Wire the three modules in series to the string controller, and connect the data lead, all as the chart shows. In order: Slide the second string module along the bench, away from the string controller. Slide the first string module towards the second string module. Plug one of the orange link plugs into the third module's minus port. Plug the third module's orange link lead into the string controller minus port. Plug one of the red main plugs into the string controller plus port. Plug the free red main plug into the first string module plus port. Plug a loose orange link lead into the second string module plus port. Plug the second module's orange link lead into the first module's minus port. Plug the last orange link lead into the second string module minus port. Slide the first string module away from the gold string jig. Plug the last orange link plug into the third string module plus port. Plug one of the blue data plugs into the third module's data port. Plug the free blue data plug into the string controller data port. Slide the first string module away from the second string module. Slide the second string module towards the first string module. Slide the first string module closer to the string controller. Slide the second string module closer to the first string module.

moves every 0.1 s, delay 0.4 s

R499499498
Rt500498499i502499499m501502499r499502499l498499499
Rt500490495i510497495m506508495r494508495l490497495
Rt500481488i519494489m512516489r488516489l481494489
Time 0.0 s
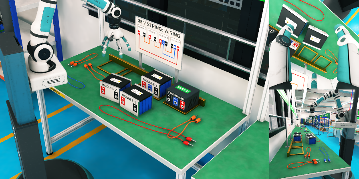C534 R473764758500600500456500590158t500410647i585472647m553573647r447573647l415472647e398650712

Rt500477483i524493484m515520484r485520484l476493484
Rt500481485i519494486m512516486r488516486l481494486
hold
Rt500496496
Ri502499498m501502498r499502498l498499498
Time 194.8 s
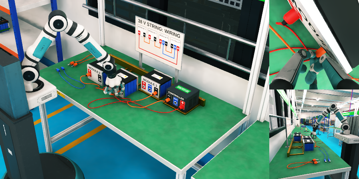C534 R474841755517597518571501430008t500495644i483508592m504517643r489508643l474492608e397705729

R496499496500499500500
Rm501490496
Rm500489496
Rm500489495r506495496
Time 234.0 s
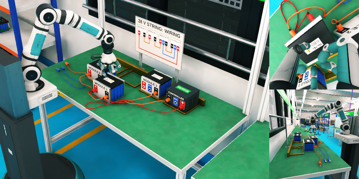C534 R461811769500600500570500571039t500467653i525491608m515520621r485520621l474492608e381697733

R467506534499504500500t500497499m501502503r499501503
R459507543500505500500t500501499m502502503r499501503
R455508546500505501500t500503499m502502503r499501503
R455509547500505501500t500503498m501502503r499502503
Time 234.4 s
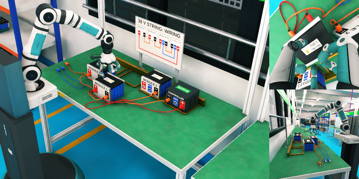C534 R459812771500600500571500571050t500455652i525491608m516522626r484522625l474492608e380697733

R455510547500505501500t500503498m501502503r499502503
R455509547500504501500t500503498m501502503r499502503
R455509547501504500500t500504498m501501503r499502503
R455509547501505500500t500505498m501501503r499502503
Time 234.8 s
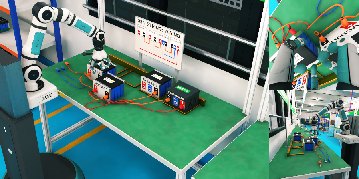C534 R445815786500600499575500567054t500452651i525491608m517524629r483523628l474492608e375696738

R455509547501505501500t500505498m502502503r499502503
R456509547503505501500t500505498m502502503r498502503
R456509546505505502500t500504498m502502503r498502503
R455508546507505502500t500503498m502502503r498502503
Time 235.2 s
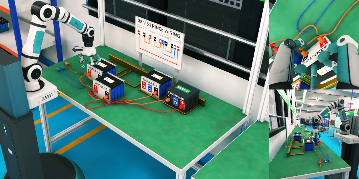C534 R424819810500600498580501561055t500457649i526491608m519526633r482525632l474492608e372697746

R455508546509505503500m502503503r498502503
R456509546511505503500t500501499m502503503r498502503
R458509544511505503500r498502503
R462507540510504503500m502503503r499502503
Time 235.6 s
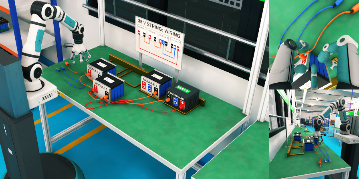C534 R404824831499600501584500554055t500463646i526491608m521528637r480528636l474492608e368701757

R472505530509503503500t500499500r498503503
R483503519506502502500t500498501m502503502r498503502
R493500508t500496502m502503502r498503502
Rm502503502r498503502
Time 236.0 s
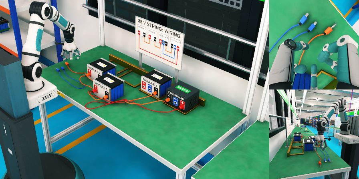C534 R387828849497599513588497548058t500465645i526491608m523531640r478530639l474492608e363704765

R500499499t500498501m502503502r498503502
R500499499501500500500m502503502r498503502
Rm502503502r498503502
Rr498503502
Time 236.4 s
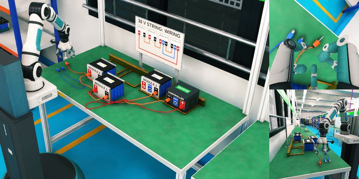C534 R376830862495597522590495544065t500463645i526491608m525535643r475534642l474492608e361706769

hold
hold
R501499498
hold
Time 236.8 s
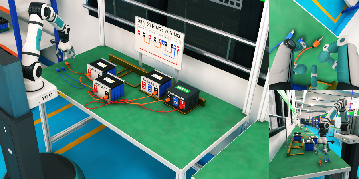C534 R376830862494597523590495544073t500461646i526491608m528538646r473538645l474492608e361706769

R501498499
hold
hold
Rt500504500i496501501m498497500r502497500
Rt500510501i496502502m497496502r503496502
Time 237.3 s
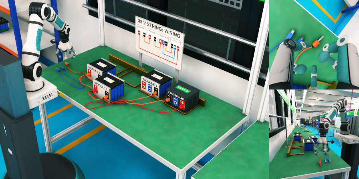C534 R376830862494597523590495544075t500461646i526491608m529539646r472539646l474492608e361706769

R500499498t500510500i496502502m497496502r503496502
Rt500509500i496502502m497496502r503496502
Ri495501501m496495501r504495501
Ri495501501m495494500r505494500
Ri495501501m495493499r505493500
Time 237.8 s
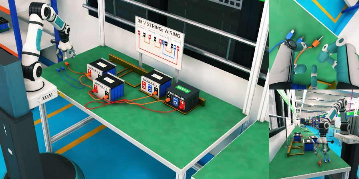C534 R376830862494597523590495544069t500465647i523492609m527537647r473537646l474492608e361706769

Ri495502501m495493499r505493499
Ri495502501m495493499r505493499
R500499499i495502501m495493499r505493498
Ri495502501
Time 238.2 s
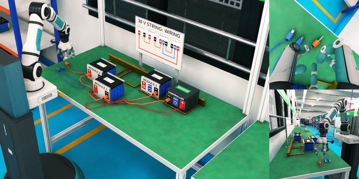C534 R376830861494597523590495544055t500474647i518494611m523532649r477532648l474492608e361706768

Ri495502501r502497499
Ri495502500
Ri495501500
Ri495501500
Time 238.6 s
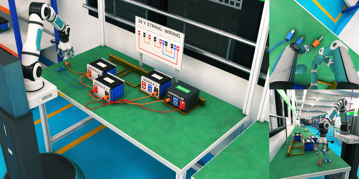C534 R376830862494597523590495544042t500474647i513496613m518524647r482524647l474492608e361706768

Ri495501500
Ri495502500
Ri495502500
Ri495502500
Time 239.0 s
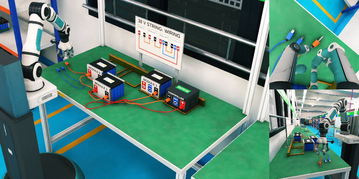C534 R376830862494597523590495544037t500474647i507498614m516522647r484522646l474492608e361706769

Ri495502499
Ri495502497
R500500499i493502494
R500509503501496500500i493502493
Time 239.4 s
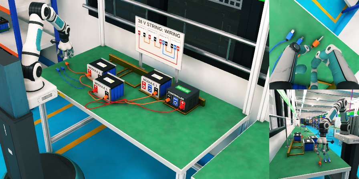C534 R376830862494597523590495544037t500474647i502499614m516522647r484522646l474492608e361706769

R500519508501492500500i493502493
R500526510501490500500i493502493
R500527509501491500500i493502493
R500523507501495500500i494502492
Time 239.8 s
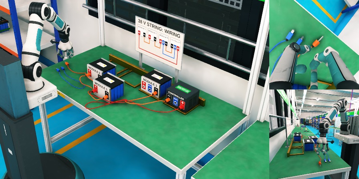C534 R376830862494597523590495544037t500474647i496502612m516522647r484522646l474492608e361706769

R499519504501498500500i494502492
R498516503i494502491
R498513502
R499508500
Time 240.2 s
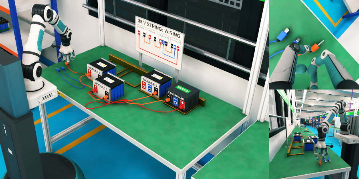C534 R376840866491597523583494555037t500474647i488504604m516522647r484522646l474492608e363713776

hold
R500499499
Rr500500501
Rt500510500m495494500
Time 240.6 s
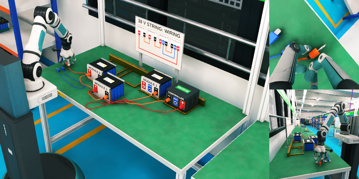C534 R376848868491597524582494557037t500474647i481506595m516522647r484522646l474492608e364717781

Rt500510502m494491498r505494501
Rt500512501m492489495r506491498
Rt500516496m491488493r508488494
Rt500518494m491487491
Rt500521491m492487491r505493495
